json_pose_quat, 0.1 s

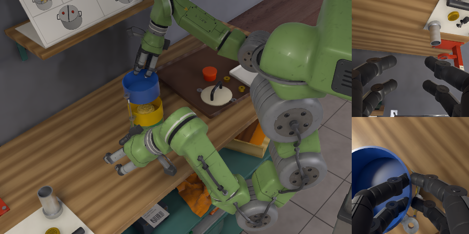R 655 -48 205, 26 35 -90, 65 -76 -10, 0, tips 18 -5 146, 18 7 146, -18 6 145, -18 -6 145. L 421 322 276, 75 1 -67, -2 100 0, 35, tips 18 26 147, 18 -26 146, -18 -26 146, -18 26 146. Base. Camera -103 784 997, 45 -59 -67, -83 -56 -6
{"right": {"position": [0.655, -0.048, 0.205], "rotation": [0.122, -0.918, -0.328, -0.187], "gripper": 0.000, "thumb": [0.018, -0.005, 0.146], "index": [0.018, 0.007, 0.146], "middle": [-0.018, 0.006, 0.145], "ring": [-0.018, -0.006, 0.145]}, "left": {"position": [0.421, 0.322, 0.276], "rotation": [0.409, -0.008, 0.913, 0.003], "gripper": 0.035, "thumb": [0.018, 0.026, 0.147], "index": [0.018, -0.026, 0.146], "middle": [-0.018, -0.026, 0.146], "ring": [-0.018, 0.026, 0.146]}, "base": [0.000, 0.000, 0.000]}

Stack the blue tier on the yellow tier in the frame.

{"right": {"position": [0.654, -0.049, 0.199], "rotation": [0.132, -0.916, -0.330, -0.188], "thumb": [0.018, 0.022, 0.129], "index": [0.018, -0.030, 0.121], "middle": [-0.018, -0.029, 0.121], "ring": [-0.018, 0.028, 0.122]}, "left": {"position": [0.420, 0.321, 0.276], "gripper": 0.036, "index": [0.018, -0.026, 0.147], "middle": [-0.018, -0.026, 0.147], "ring": [-0.018, 0.026, 0.147]}}
